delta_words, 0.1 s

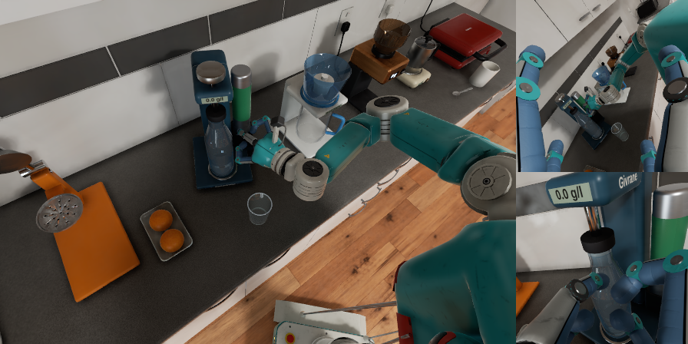R -18 491 422, -69 15 70, 49 82 30, 5, tips 0 1 123, 19 0 91, 0 19 91, -19 0 91. L 46 213 -146, 41 7 91, 90 -18 -39, 126, tips 0 73 123, 73 0 123, 0 -73 123, -73 0 123. Camera 772, 4 85 53, 100 -5 0

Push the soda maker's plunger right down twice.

R right 7 up 32 away 2 tipnear 8 ccw 2 open 1t500500500i500500500m500500500r500500500 L right 0
